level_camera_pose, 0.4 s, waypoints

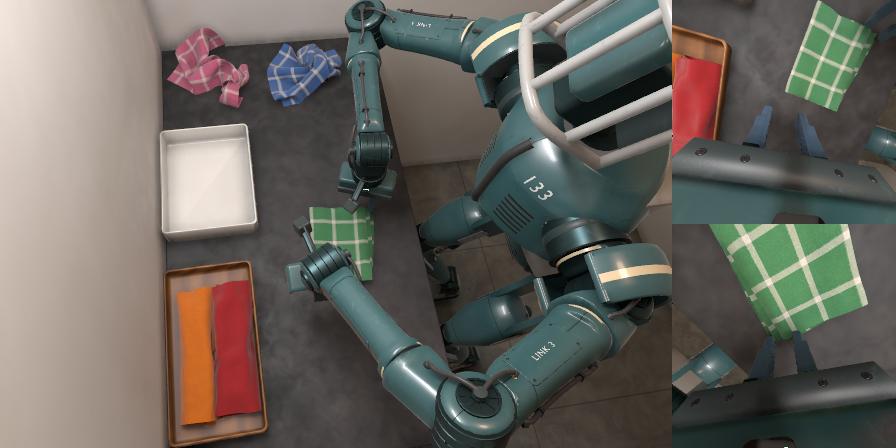R 120 1017 515, 2 100 -4, -98 3 20, 25. L 18 939 315, -5 97 24, 98 0 19, 34. Camera 1063, 5 91 42, 100 -6 0
R530754379502600496402503520025 L505735329495597524598500519034

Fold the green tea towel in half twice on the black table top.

R530754378501600497412503547025
